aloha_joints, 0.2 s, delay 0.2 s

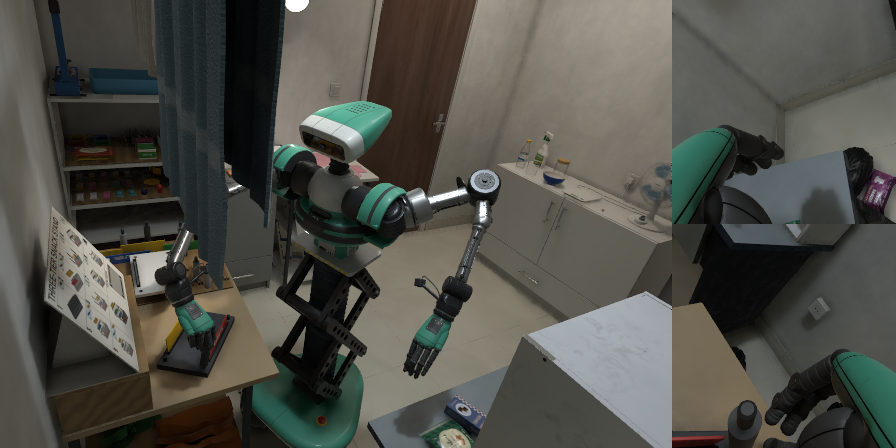R joints 84 15 -98 54 124 -58 -69, 552 15 110, 0 0 -100, -9 100 0, 8, tips 15 35 125, 24 58 126, 6 58 125, -10 40 66, -21 39 60. L joints 61 147 -99 135 114 -20 -32, 171 482 151, -5 0 -100, -100 -1 5, 96, tips 15 12 123, 21 -106 124, 4 -106 125, -13 -107 122, -28 -104 102. Torso joints 312. Base. Camera 1067 786 1014, -71 -52 -47, -64 76 13
[1.067, 2.563, -1.730, 2.365, 1.983, -0.346, -0.565, 1.00, 0.015, 0.012, 0.123, 0.021, -0.106, 0.124, 0.004, -0.106, 0.125, -0.013, -0.107, 0.122, -0.028, -0.104, 0.102, 1.471, 0.263, -1.714, 0.947, 2.166, -1.019, -1.206, 0.08, 0.015, 0.035, 0.125, 0.024, 0.058, 0.126, 0.006, 0.058, 0.125, -0.010, 0.040, 0.066, -0.021, 0.039, 0.060, 0.312, 0.000, 0.000, 0.000]

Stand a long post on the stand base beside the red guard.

[1.067, 2.564, -1.730, 2.365, 1.983, -0.346, -0.565, 1.00, 0.015, 0.012, 0.123, 0.021, -0.106, 0.124, 0.004, -0.106, 0.125, -0.013, -0.107, 0.122, -0.028, -0.104, 0.102, 1.461, 0.259, -1.712, 0.937, 2.163, -1.016, -1.214, 0.08, 0.015, 0.035, 0.125, 0.024, 0.058, 0.126, 0.007, 0.058, 0.125, -0.010, 0.040, 0.066, -0.021, 0.039, 0.060, 0.312, 0.000, 0.000, 0.000]
